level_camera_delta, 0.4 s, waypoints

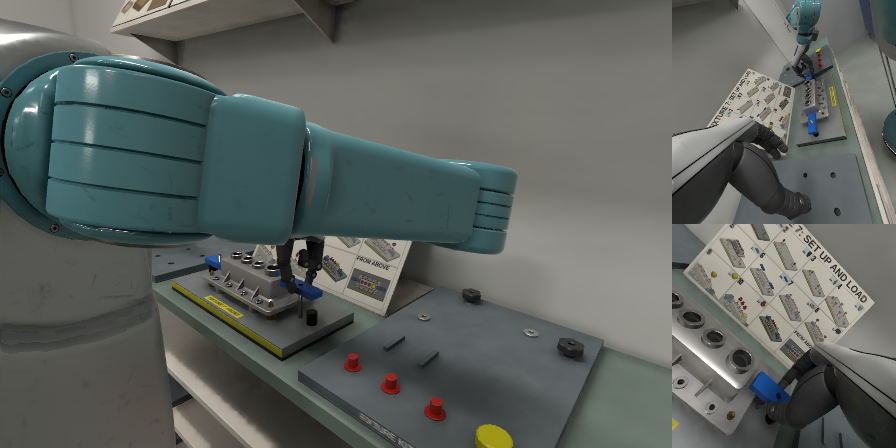R -50 267 615, 0 100 1, 69 -1 73, 11, tips 15 28 124, 15 63 125, 7 45 63. L -409 150 885, 0 100 0, -99 0 12, 65, tips 15 -7 125, 21 -87 125, 4 -87 125. Base. Camera 355, 1 25 97, 100 -4 0

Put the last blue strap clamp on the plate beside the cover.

R500509500500500500489t501514496i502486496 L500500500500500500499t500500500i500499500m500500500 B500500500
